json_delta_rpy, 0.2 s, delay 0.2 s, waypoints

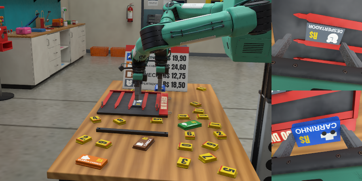R 456 -155 952, 1 -1 -100, 3 -100 1, 99. L 563 -26 937, 0 0 -100, 2 -100 0, 110. Base. Camera 376 1486 1403, 13 -95 -28, -99 -14 1

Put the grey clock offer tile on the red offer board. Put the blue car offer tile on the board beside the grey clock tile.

{"right": {"position": {"x": 17.3, "y": 22.7, "z": -1.9}, "rotation": {"roll": 0.2, "pitch": -0.1, "yaw": -0.5}, "grip": 0.81}, "left": {"position": {"x": -18.4, "y": 104.1, "z": 4.7}, "rotation": {"roll": -0.3, "pitch": 0.0, "yaw": 0.4}}, "base": {"forward": 0.7, "left": -0.7, "turn_left": 0.0}}
